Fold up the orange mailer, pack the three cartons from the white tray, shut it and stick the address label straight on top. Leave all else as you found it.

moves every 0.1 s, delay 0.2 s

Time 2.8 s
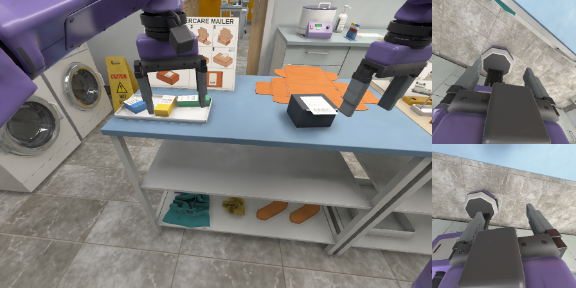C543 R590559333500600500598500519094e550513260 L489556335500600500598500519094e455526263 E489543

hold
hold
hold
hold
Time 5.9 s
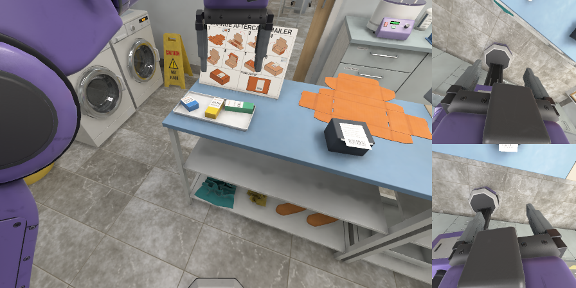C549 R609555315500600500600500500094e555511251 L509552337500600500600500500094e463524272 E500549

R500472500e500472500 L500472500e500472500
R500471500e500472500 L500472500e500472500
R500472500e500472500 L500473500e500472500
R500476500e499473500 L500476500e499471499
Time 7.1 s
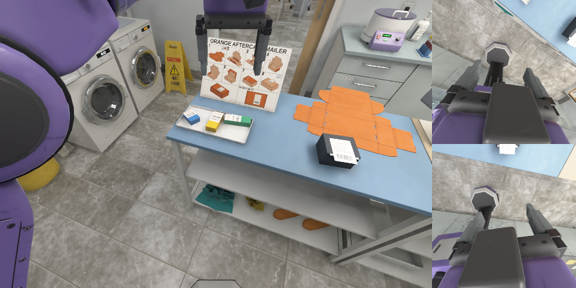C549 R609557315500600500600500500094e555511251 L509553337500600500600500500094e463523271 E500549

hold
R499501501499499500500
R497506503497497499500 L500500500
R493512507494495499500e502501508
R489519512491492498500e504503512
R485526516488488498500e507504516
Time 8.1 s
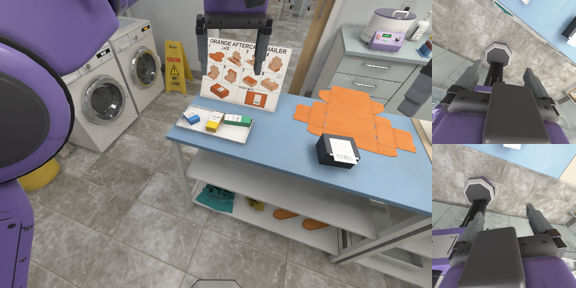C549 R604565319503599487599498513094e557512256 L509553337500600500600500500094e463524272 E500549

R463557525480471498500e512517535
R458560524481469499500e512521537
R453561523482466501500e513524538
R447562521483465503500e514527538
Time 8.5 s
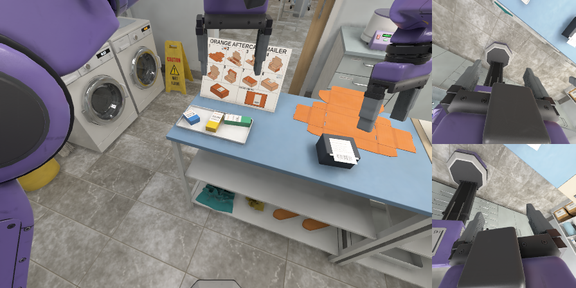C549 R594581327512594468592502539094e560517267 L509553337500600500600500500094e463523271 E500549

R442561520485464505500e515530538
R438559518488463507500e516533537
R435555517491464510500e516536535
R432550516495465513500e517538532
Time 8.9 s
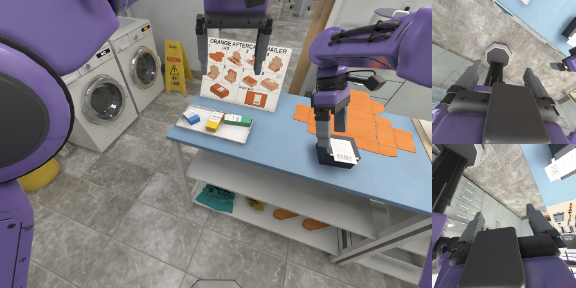C549 R576604335527585456567516573094e565528282 L509553337500600500600500500094e463523271 E500549

R431543516498468516500e518540530
R432535517501471518500e519541527
R435526518504475519500e520542524
R440518520506479520500e520542520
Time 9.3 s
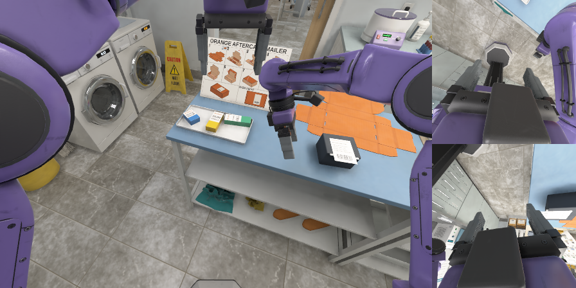C549 R557618339532586460536528589094e569537290 L509553337500600500600500500094e463524271 E500549

R447510522508484521500e521542517
R456503525509488521500e521542514
R466498528510492521500e522540510
R476494530511496520500e522538507
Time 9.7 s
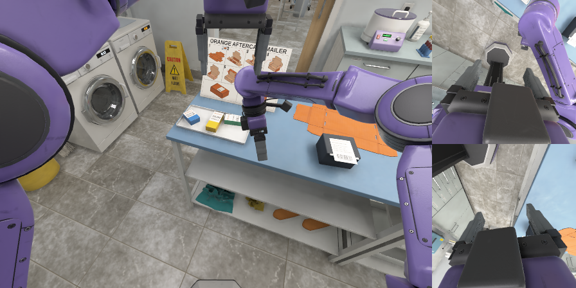C549 R537625346522593471505528596094e574551298 L509553337500600500600500500094e463524271 E500549

R486492532511500518500e520536505
R495491532511503516500e519533503
R503491531510505514500e519533501
R510492529509506512500e518529499
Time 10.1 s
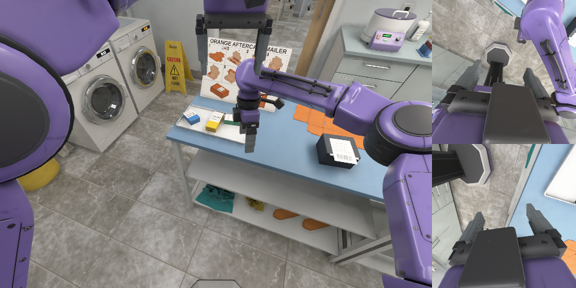C549 R527624355502598483493517598094e581564301 L509553337500600500600500500094e463524271 E500549

R515493527508506511500e516526499
R517495524507507509500e514522498
R517496520506506507500e512518498
R515498516505506505500e510515497
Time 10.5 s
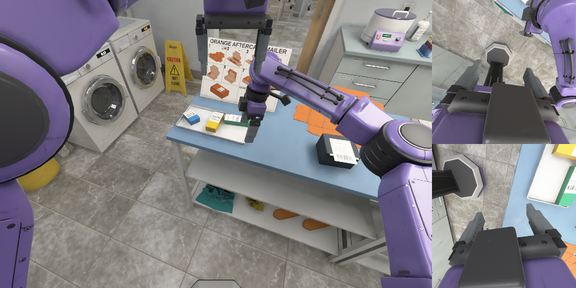C549 R529622365487599493497507600094e586573301 L509553337500600500600500500094e463524271 E500549

R512499512503505503500e507511497
R509500508502503502500
hold
hold
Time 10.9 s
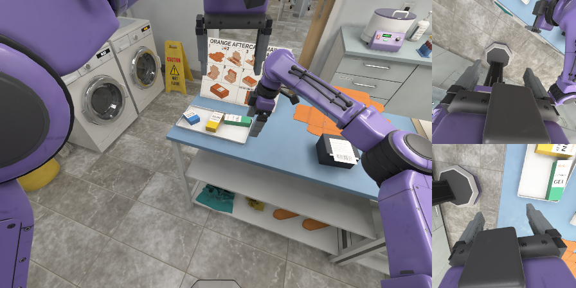C549 R534621371480598500504501600094e589579300 L509553337500600500600500500094e463524272 E500549

hold
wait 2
L498505501499500500500
L495514503496501501500e493504509
L490528506493502501500e487508517
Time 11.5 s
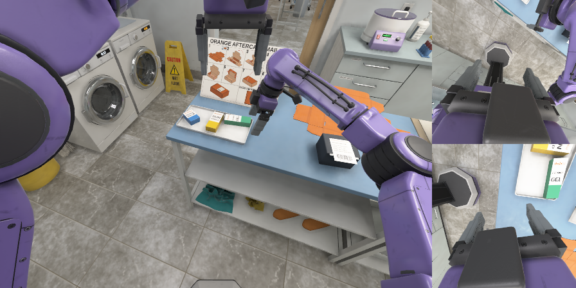C549 R535621372479598501505500600094e590579300 L509553337500600500600500500094e463524271 E500549

L485542509490503502500e480514526
L481555511487504502500e473520532
L478566510486505502500e467526539
L477574508486507501500e460534542
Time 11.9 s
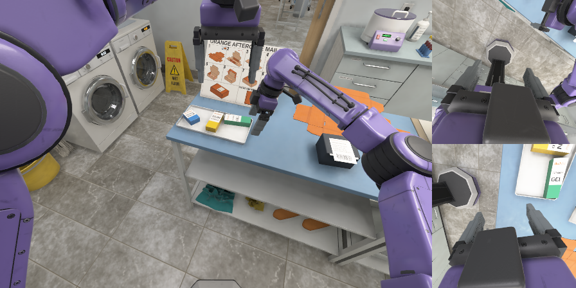C549 R535621372479598501505500600094e590579300 L506562339498600492600502498094e457527279 E500549

R500500500 L475578505487509499500e454543543
L475578504489510497500e451553542
L474576504493509495500e446560537
L473572506498507494500e444566530
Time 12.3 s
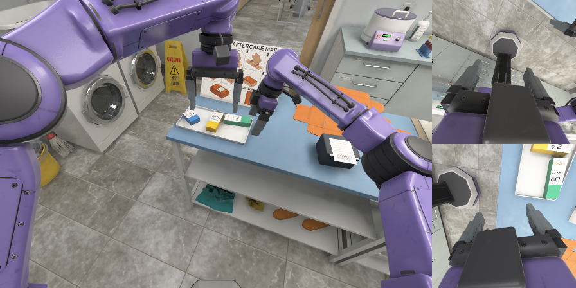C549 R535621372479598501505500600094e590579300 L500583341496598478600502491094e448535289 E500549

L470566509502504492500e443569522
L467559513506501492500e444570512
L463552516509498492500e446567503
L460545518512495493500e449563495
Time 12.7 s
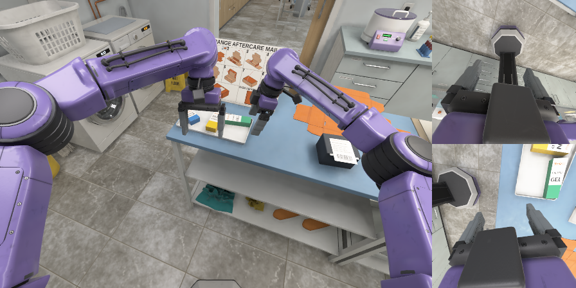C549 R535621372479598501505500600094e590579300 L490609343501596474598494482094e426561301 E500549

L458538520513492495500e453556489
Re500500501 L457531519513491497500e460549485
L459524517512491499500e467538484
L465518514510492500500e474531484
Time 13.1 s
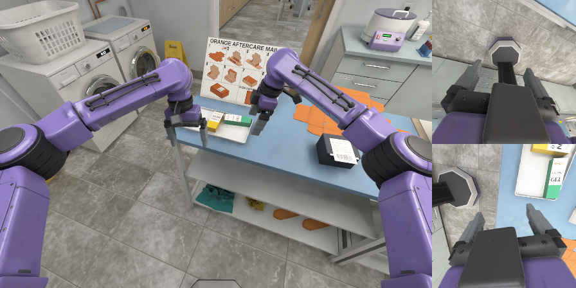C549 R536621372479598501505500600094e590579300 L479623348509598484598489485094e413576299 E500549

L473512510508494500500e482522488
L483507506505496501500
hold
hold
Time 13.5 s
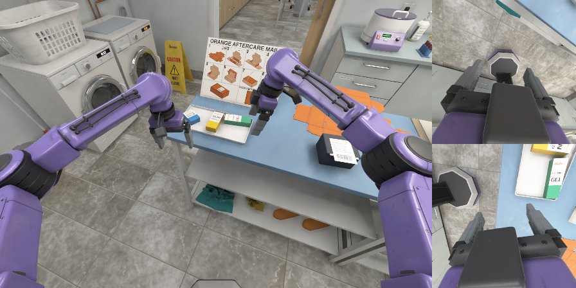C549 R536621372479598501505500600094e590580300 L467630353511599497599489493094e404588294 E500549

hold
hold
B500500497
B500500490
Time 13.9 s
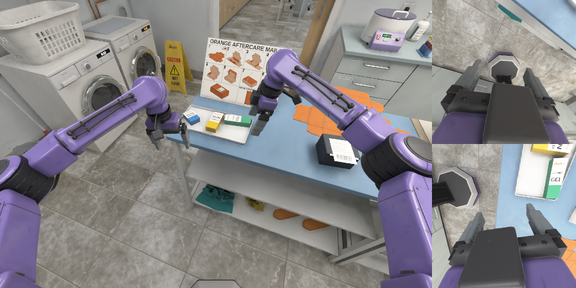C549 R535621372479598501505500600094e590580300 L464631354510599499599490495094e403590293 E500549

B500500480
B500500471
R502500500 L502500500 B500500462
R502500500 B500500454
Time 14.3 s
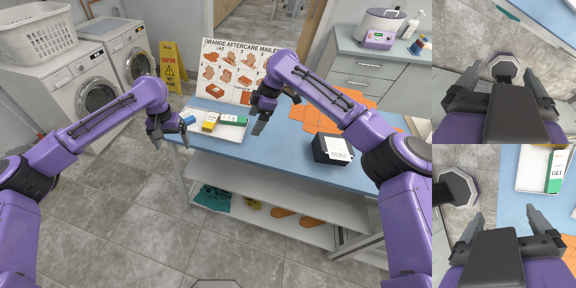C549 R536621372480598501505500600094e590580301 L465631354510599499599490495094e402589292 E500549

R502500499500501500500 L501500500 B500500447
B500500440
L501499500 B500500434
L502499500 B500500428
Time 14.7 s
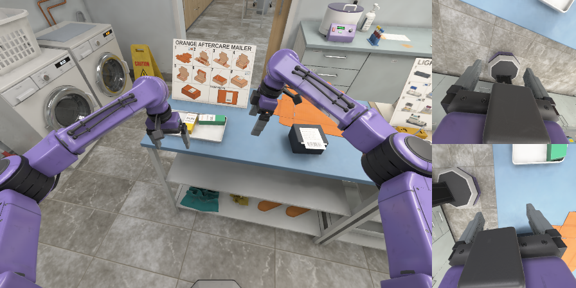C549 R536621372480598501505500600094e588580302 L465631354510599499599490495094e401590291 E500549

R501499500 B500500424
R501499500 B500500420
B500500417
B500500414
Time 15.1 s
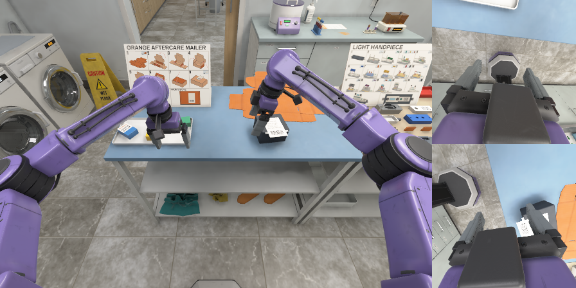C549 R536621372480598501506500600094e588580302 L465631354510599499599490495094e401589291 E500549

R501500499 B500500413
B500500413
B500500415
B500500416
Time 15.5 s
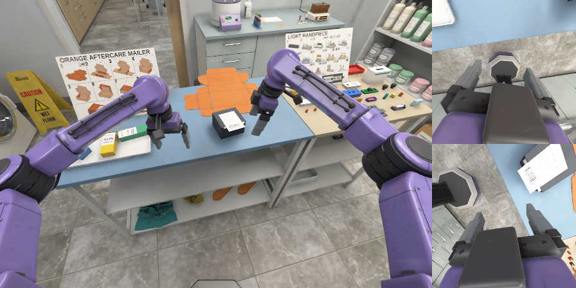C549 R536621372480598501506500600094e588580303 L465631354510599499599490495094e401589291 E500549

B500500419
B500500423
B500500428
R499499500 B500500433
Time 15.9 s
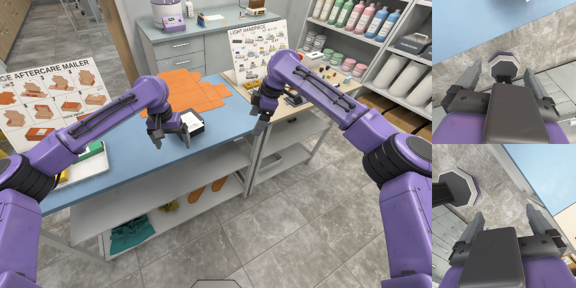C549 R536621372479598501506500600094e588580302 L465631354510599499599490495094e401589291 E500549

B500500439
B500500447
B500500454
R498500499 B500500462
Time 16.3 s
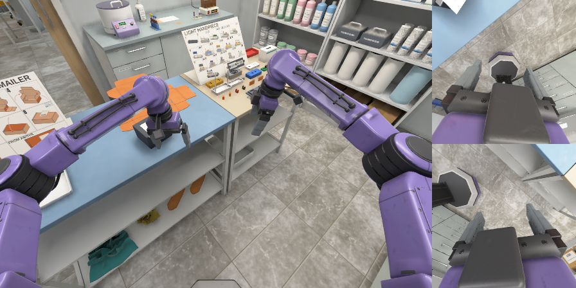C549 R536621372479598501506500600094e589580302 L465631354510600499599490495094e401589292 E500549

L498500500 B500500470
R498500500 B500500480
B500500489
R498500500 L498500499 B502500496
